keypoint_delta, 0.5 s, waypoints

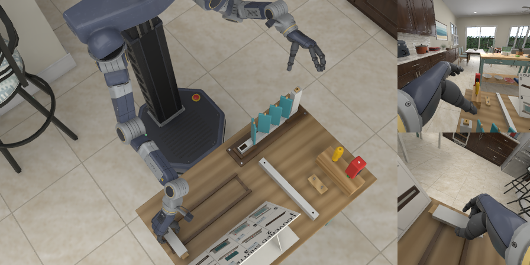R -247 1723 353, 17 96 -21, -79 0 -62, 29, tips 15 16 124, 15 77 125, 6 43 74, -10 41 66, -22 39 60. L 269 1416 886, 3 63 -78, -83 44 33, 96, tips 15 12 123, 21 -106 124, 4 -106 125, -13 -107 122, -28 -104 102. Base. Camera 1779, -7 91 41, 100 8 0

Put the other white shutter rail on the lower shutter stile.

R499523501504500502497501496t500500500i500501500m500500500r500500500l501500500 L500500500t500500500i500500500m500500500 B500500500
